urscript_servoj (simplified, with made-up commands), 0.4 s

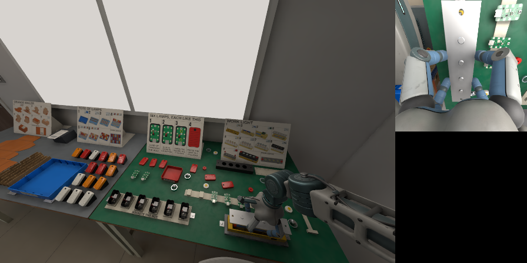R joints 91 -119 -3 129 0 53 74, 302 -38 94, 1 0 -100, 69 -72 0, 80, tips 0 -49 157, 49 0 157, 0 49 157, -50 0 157. Torso joints 521. Base. Camera 27 176 711, 81 13 -57, 15 -99 0
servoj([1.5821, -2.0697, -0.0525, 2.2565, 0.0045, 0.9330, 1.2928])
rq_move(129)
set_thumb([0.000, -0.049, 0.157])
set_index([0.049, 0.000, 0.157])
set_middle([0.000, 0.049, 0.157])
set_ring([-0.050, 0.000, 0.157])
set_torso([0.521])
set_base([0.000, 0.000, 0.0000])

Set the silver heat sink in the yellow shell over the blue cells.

servoj([1.5810, -2.0698, -0.0362, 2.2759, 0.0044, 0.8975, 1.2941])
rq_move(152)
set_thumb([0.000, -0.040, 0.155])
set_index([0.035, 0.000, 0.154])
set_middle([0.000, 0.034, 0.154])
set_ring([-0.034, 0.000, 0.155])
